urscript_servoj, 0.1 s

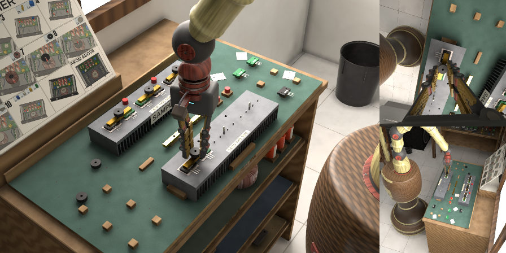R joints 37 4 38 107 1 32 88, 388 -269 105, 0 1 -100, 81 -59 0, 22. Torso joints 221. Base. Camera 616 502 890, -20 -72 -67, -96 28 -2
servoj([0.6482, 0.0691, 0.6561, 1.8680, 0.0101, 0.5499, 1.5411])
rq_move(212)
set_torso([0.221])
set_base([0.000, 0.000, 0.0000])

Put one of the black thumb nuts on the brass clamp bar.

servoj([0.6476, 0.0673, 0.6544, 1.8692, 0.0139, 0.5509, 2.0534])
rq_move(254)
